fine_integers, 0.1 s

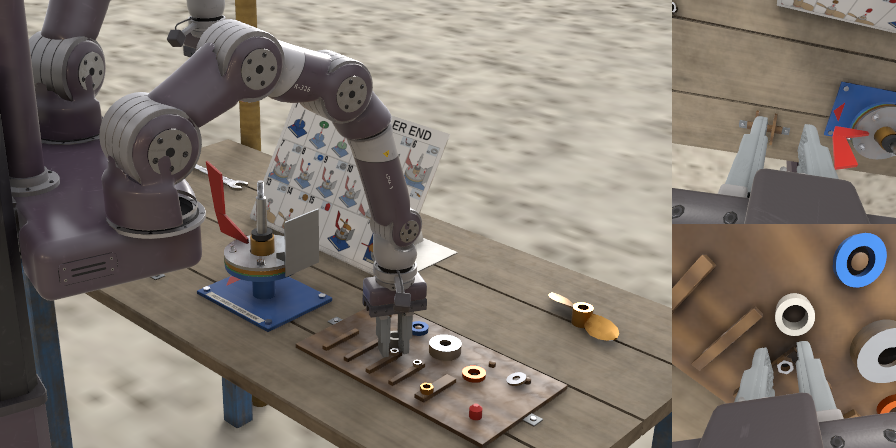R 468 -149 21, 1 0 -100, 97 -25 1, 24. L 401 414 307, 0 0 -100, 26 -96 0, 30. Base. Camera -368 -1420 945, 45 79 -42, 87 -50 0
46774,-14936,2080,24869,19162,163,2429,40139,41374,30711,-31137,-4156,-23,3022,0,0,0

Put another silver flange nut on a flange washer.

46728,-14910,2100,24870,19163,162,29,40125,41382,30716,-31138,-4158,-25,3022,-2,-4,-1
